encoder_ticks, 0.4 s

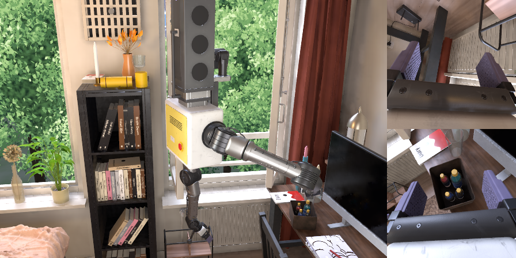R joints 67 44 -107 82 -127 -5 22, 615 -204 1011, 60 63 -50, 73 -69 0, 94. L joints 7 -10 108 20 65 -33 -160, 190 221 567, 56 5 -83, -16 99 -5, 94. Torso joints 711. Base. Camera -699 -1492 1973, 40 85 -33, 90 -43 0
2813,2552,826,2978,605,1994,2296,94,2130,1929,3272,2270,2788,1675,223,94,711,0,0,2048

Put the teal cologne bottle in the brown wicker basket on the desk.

2821,2568,823,3000,605,1996,2296,94,2130,1929,3272,2271,2788,1674,224,94,711,0,0,2048
